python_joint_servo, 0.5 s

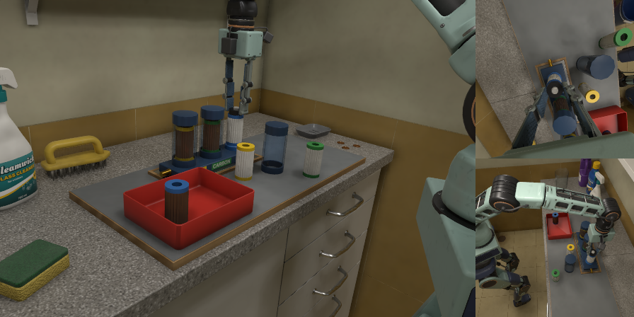R joints 52 48 26 63 -20 73 -93, 517 -389 1038, -1 0 -100, -91 41 1, 37. Torso joints 402. Base. Camera 244 553 1268, 25 -90 -36, -95 -29 7
arm.servo_j([0.904, 0.846, 0.452, 1.103, -0.357, 1.272, -1.623])
arm.gripper.move(0.037)
torso.move(0.402)
base.move(0.000, 0.000, 0.000)

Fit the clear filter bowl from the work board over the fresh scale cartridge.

arm.servo_j([0.904, 0.847, 0.452, 1.105, -0.357, 1.269, -1.623])
arm.gripper.move(0.054)
